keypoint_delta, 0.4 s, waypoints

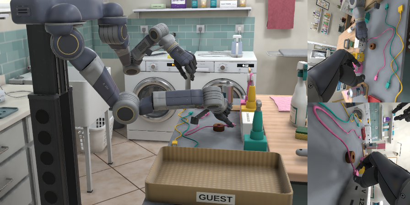R 288 472 1370, 63 74 24, -22 -13 97, 5, tips 14 32 124, 17 60 126, 6 44 63, -10 41 57, -22 42 51. L 145 324 1563, 34 91 24, -59 0 81, 15, tips 15 -26 124, 15 -68 125, 6 -44 75, -10 -40 66, -21 -39 59. Base. Camera 517, -1 27 96, 100 2 0

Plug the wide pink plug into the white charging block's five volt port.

R481461539504498464517500455t503513496i501488496m500501499r500501499l500500500 L500500500497500504502500496t500500500i500500500m500500500r500500500l500500500 B500500500
